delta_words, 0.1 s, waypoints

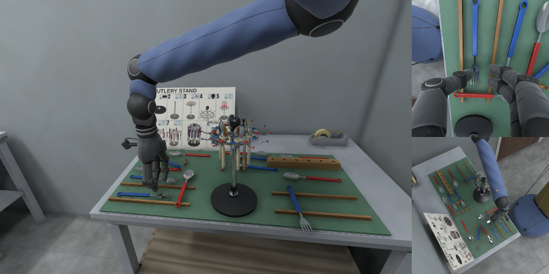R -183 438 568, 1 100 3, 14 -3 99, 29, tips 0 -26 177, 15 26 178, -15 26 178. Base. Camera 504, -2 44 90, 100 5 0

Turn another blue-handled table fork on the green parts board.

R right 20 down 7 near 14 tipnear 1 ccw 1 close 5t500504499i500497499m500497499 B500500501
